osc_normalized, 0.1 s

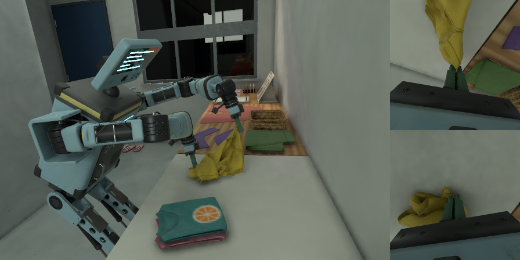R 457 90 19, 19 -1 -98, -20 98 -4, 3. L 676 168 177, 31 -1 -95, -16 99 -6, 4. Base. Camera 724 -956 556, -22 92 -31, 97 21 -7

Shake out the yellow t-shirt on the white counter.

[-0.022, -0.011, 0.058, -0.005, -0.009, 0.019, 0.95, -0.001, 0.003, 0.039, -0.017, -0.020, 0.036, 0.98, 0.000, 0.000, 0.000]
